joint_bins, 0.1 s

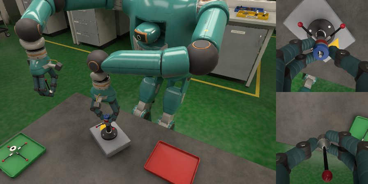R joints 102 49 -81 76 -85 82 -158, 581 -157 206, 0 0 -100, 90 44 0, 10, tips 0 -14 145, 12 13 146, -12 13 146. L joints 90 38 -74 89 -101 84 8, 500 54 128, 1 0 -100, 48 -88 0, 15, tips 0 16 145, 12 -18 146, -12 -13 146. Torso joints 443. Base. Camera 826 458 613, -64 -49 -59, -61 80 -1

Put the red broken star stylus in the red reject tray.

128 128 128 128 128 128 128 0 128 128 128 128 128 128 128 128 128 129 128 129 129 129 129 128 1 128 128 128 128 129 128 128 128 128 128 128 128 128
